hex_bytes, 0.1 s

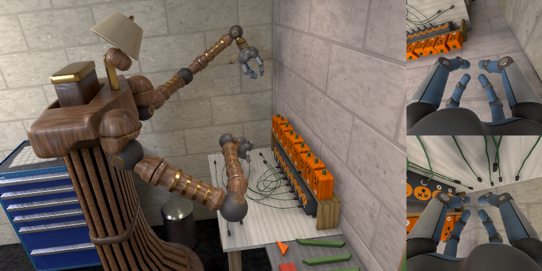R 157 850 1448, 37 64 67, -38 -56 74, 34, tips 0 -27 179, 27 0 179, 0 27 179, -27 0 179. L 289 488 1763, 42 90 -8, -50 31 81, 34, tips 0 27 179, 27 0 178, 0 -27 179, -27 0 179. Base. Camera 986, -5 44 89, 99 10 0

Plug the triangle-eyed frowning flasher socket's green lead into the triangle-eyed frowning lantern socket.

8808AE8CF7A288278FD35800800800800800800800800800800800800800800800800800800D2D800800800800800800800800800800800800800800800
